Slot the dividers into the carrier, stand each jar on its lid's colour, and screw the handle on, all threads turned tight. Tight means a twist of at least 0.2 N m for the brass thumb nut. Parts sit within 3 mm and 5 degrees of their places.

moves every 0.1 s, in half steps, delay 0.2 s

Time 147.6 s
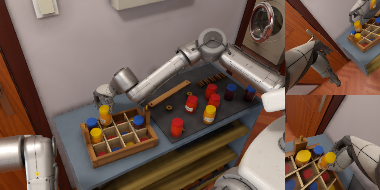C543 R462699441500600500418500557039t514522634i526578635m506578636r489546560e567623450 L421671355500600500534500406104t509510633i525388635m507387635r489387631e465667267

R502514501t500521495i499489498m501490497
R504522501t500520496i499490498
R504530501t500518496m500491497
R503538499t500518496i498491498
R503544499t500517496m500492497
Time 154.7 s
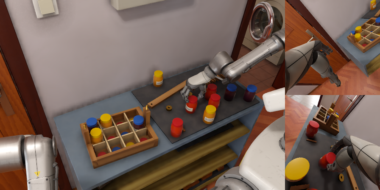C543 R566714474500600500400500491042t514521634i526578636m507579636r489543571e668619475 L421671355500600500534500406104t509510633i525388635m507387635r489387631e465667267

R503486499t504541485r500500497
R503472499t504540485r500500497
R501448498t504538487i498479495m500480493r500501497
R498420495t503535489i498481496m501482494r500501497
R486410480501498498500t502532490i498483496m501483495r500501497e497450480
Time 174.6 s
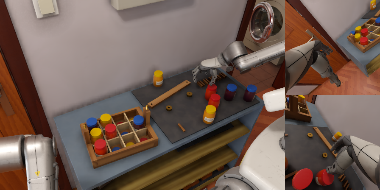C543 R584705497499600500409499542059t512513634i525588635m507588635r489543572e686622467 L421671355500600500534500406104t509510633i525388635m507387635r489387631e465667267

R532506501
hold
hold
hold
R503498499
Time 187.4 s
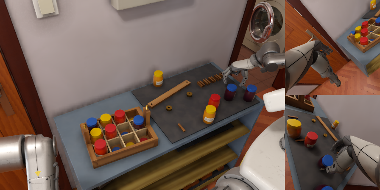C543 R621707497500600500409500542059t512513635i525588636m507588636r489543571e714628442 L421671356500600500534500406104t509510633i525388635m507387635r489387631e465667267

R503532499
R501526498
R501514498
hold
R503500499
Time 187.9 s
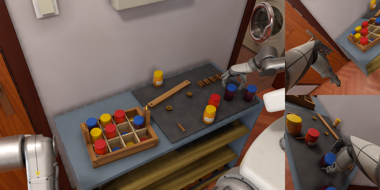C543 R621713497500600500409500542059t512513635i525588636m507588636r489543571e713627444 L421671356500600500534500406104t509510633i525388635m507387635r489387631e465667267

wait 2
Rt500501500i500499500m500498500
Rt501505500i500495500m500494500
Rt501508500i500492500m500491500
Rt502510500i500490500m500490500
Rt502510500i500494500m500494500
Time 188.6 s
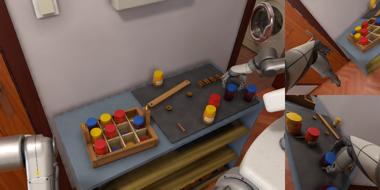C543 R621714497500600500409500542056t513514635i525587636m507586636r489543571e712627445 L421671356500600500534500406104t509510633i525388635m507387635r489387631e465667267

Rt500499500i500494500m500500499
Rt501508498i500496499m500495498
Rt502525494i499488497m500487496r500500497
Rt504540486i498482494m499480493
Rt505542484i498480494m499479492r500500497
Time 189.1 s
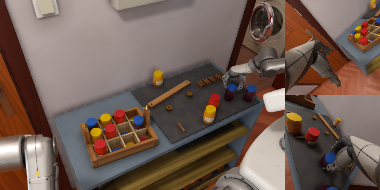C543 R621714497500600500409500542042t514520634i526578636m507578635r489543571e712627445 L421671356500600500534500406104t509510633i525388635m507387635r489387631e465667267

Rt505543484i498479494m499478492r500500497
R501496498t504541485r500500497
R501492498t504540485r500500497
R501478498t504537488i497481495m500480493r500501497
R501460498t503532490i497484496m500483494r500501497
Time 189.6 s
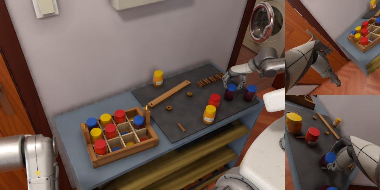C543 R621714497500600500409500542039t514523634i526577635m507578635r489544566e712627444 L421671356500600500534500406104t509510633i525388635m507387635r489387631e465667267

R496432499t502529492i498485497m499484495r500501497
R484414496t502527493i498486497m499485496
R456414493t502525494i498487497m499486496r500501498
R429426489t502524494i498488497m500487496
R409444486t502523494r499502499
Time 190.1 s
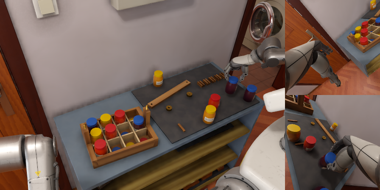C543 R618698497500600500409500542039t514522634i526577636m507578636r489545562e715628441 L421671355500600500534500406104t509510633i525388635m507387635r489387631e465667267

R400460483t502526493m500486495
R397470480t503531491i498485496m499484494
R398476476t503535490i498483496m499482494e423466559
R398478472t503536488i498482495e416466557
R396478469t503536488m500482493
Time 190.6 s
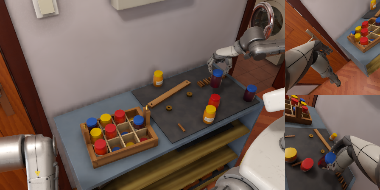C543 R593686493501600500409501542039t514522634i525577635m506578635r488547560e701622455 L421671356500600500534500406104t509510633i525388635m507387635r489387631e465667267

R400482466t503535489m500482494
R400482464t503534490i498483496m500483494
R402482460t503533490i498484496
R402480458t502531491i498485496m500484495e400472530
R404480455t502529492i498486496m500485495e398472523
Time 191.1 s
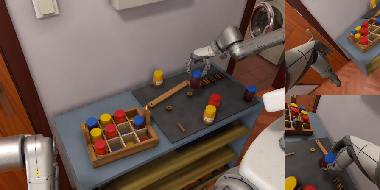C543 R565681484501600500409501542039t514522634i526577635m507577635r488547560e678614469 L421671356500600500534500406104t509510633i525388635m507387635r489387631e465667267

R405480451t502527493i498487497m499486496e398476518
R408480448t502526493e398480512
R411480447t502526493i498488497e398480506
R412480443t502526493e398480499
R414478439t502528493i498486497m500485495e398482493
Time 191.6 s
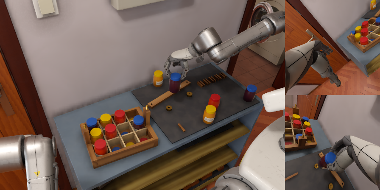C543 R538677471501600500409501542039t514522634i526577636m506578636r488547560e651607474 L421671355500600500534500406104t509510633i525388635m507387635r489387631e465667267

R415480435t502529492i498485496e398484487
R417480434t502530491m500484494e401484481
R420480433t502530491e403486475
R423480430t502531491e405486468
R425478426t502532491i498484496e407486462
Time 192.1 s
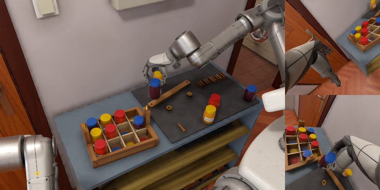C543 R514672455501600500409501542039t514522634i525577635m507577635r488547560e624601471 L420671355500600500534500406104t509510633i525388635m507387635r489387631e465667267

R427480425t502532490m500484494e409488459
R428480423t502532490e413490454
R431482420t502532491e415494448
R434488419t502531491e415498446
R434494417t502531491e417502442
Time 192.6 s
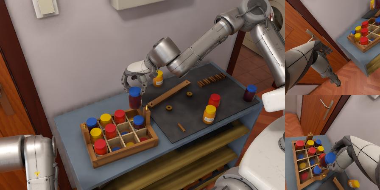C543 R493667434501600500409501542039t514522634i525577635m507577635r488547560e599597461 L421671355500600500534500406104t509510633i525388635m507387635r489387631e465667267

R439512416t502531491i499485496m499484495e419512443
R447532423t502530491e425524449
R466562447t502530492m500485495e439538469
R484588473t502530492e454552492
R498602493t502529492i498486497e463562508
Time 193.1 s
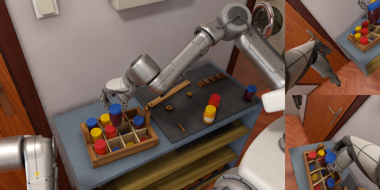C543 R476671413501600500409500542039t514522634i526577635m506577636r488547560e578598446 L420671355500600500534500406104t509510633i525388635m507387635r489387631e465667267

R504600499t502529492e470564513
R504582499t502529492e475556510
R504560499t502528492m499486495e481542506
R504530499t502528493i498487497
R504508499t502527493
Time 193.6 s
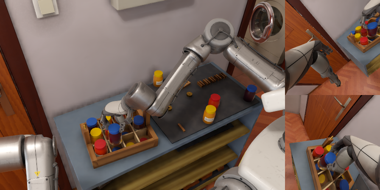C543 R474696411500600500409500542039t514522634i526577636m507578635r488547560e569612446 L421671356500600500534500406104t509510633i525388635m507387635r489387631e465667267

Rt502527493
Rt502527493
Rt502528493
Rt502528492
Rt502528492
R504496501t502528492
Rt502530492i497485496m499485495
Rt503531491m499484495
